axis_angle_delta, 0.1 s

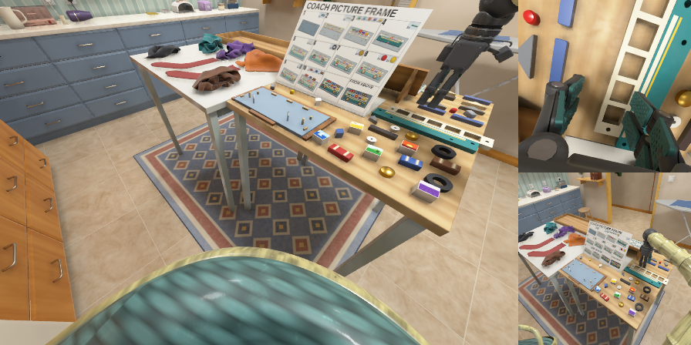R 824 -270 890, 0 0 -100, -91 42 0, 65. Base. Camera 110 30 1135, 62 25 -74, 38 -92 0

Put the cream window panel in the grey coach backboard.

position: -0.4 -0.5 0.1; rotation: 0.16 -0.98 -0.11 0.1
base: 0.0 0.0 0.0
